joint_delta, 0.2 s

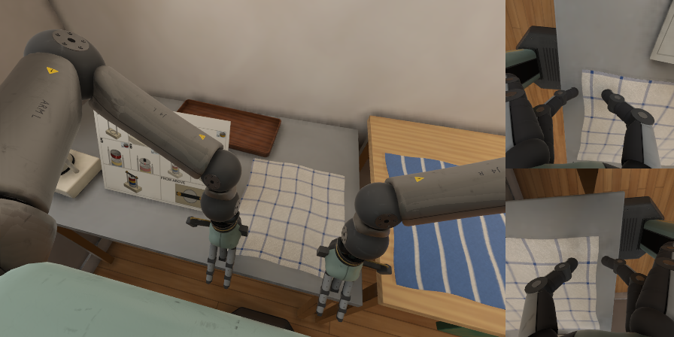R joints 94 28 -126 130 -60 -19 5, 333 -140 37, 1 0 -100, -100 0 -1, 36, tips 0 -28 145, 23 101 130, 0 26 146, -23 101 131. L joints 95 27 -126 129 -59 -17 6, 336 134 40, 0 -1 -100, 100 0 0, 35, tips 0 28 145, 23 -101 130, 0 -25 147, -23 -102 130. Torso joints 749. Base. Camera 127 18 687, 59 14 -80, 24 -97 0

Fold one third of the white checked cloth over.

R496502499497504497495501t500500500i500502499m500500500r500502498 L500500500500500500500501t500500500i500498499m500500500r500498499 B500500500
